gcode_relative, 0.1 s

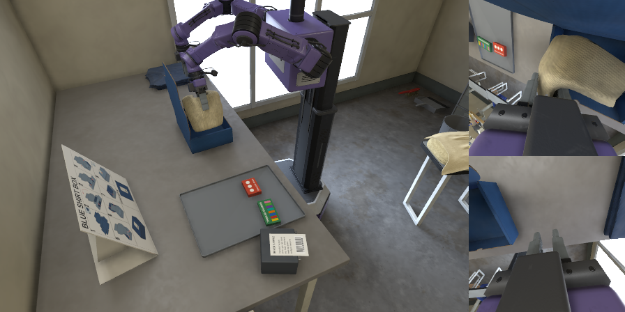R 521 -288 197, 0 0 -100, 16 -99 0, 24. L 488 79 195, -8 43 -90, 15 -89 -44, 35. Base. Camera 593 1207 894, -15 -73 -66, -97 24 -5

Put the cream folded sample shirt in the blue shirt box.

T2 G91 G1 X0.8 Y-0.8 Z-24.4 A1.6 B0.1 C0.1 S25.6
